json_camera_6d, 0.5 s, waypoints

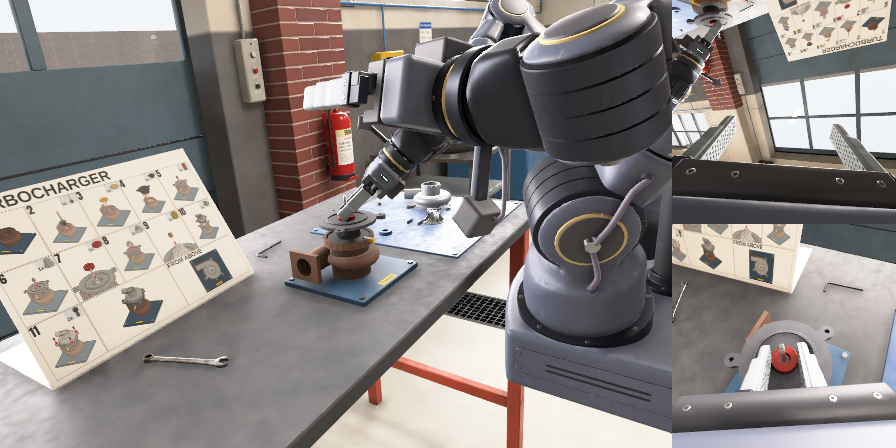R 20 -26 901, -66 67 34, 14 -33 93, 30. L 32 -112 459, -52 -15 84, -85 -2 -53, 110. Base. Camera 394, -10 -94 -32
{"right": {"position": [0.020, -0.026, 0.901], "rotation": [-0.736, -0.666, -0.122, 0.142, -0.328, 0.934], "gripper": 0.030}, "left": {"position": [0.032, -0.112, 0.459], "rotation": [-0.096, 0.988, 0.121, -0.851, -0.018, -0.526], "gripper": 0.110}, "base": [0.000, 0.000, 0.000]}

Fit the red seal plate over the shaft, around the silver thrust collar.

{"right": {"position": [0.020, -0.027, 0.902], "rotation": [-0.734, -0.668, -0.121, 0.143, -0.326, 0.934], "gripper": 0.045}, "left": {"position": [0.032, -0.112, 0.459], "rotation": [-0.097, 0.988, 0.121, -0.850, -0.019, -0.526], "gripper": 0.110}, "base": [0.000, 0.000, 0.000]}
